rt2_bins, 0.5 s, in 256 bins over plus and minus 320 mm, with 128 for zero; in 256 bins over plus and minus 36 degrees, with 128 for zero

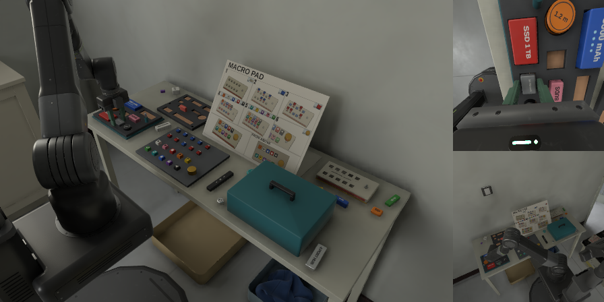R 403 416 34, 0 0 -100, 100 3 0, 36. Base. Camera -116 -669 759, 57 54 -62, 68 -73 -1

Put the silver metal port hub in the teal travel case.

0 128 100 142 128 128 130 79 128 128 128
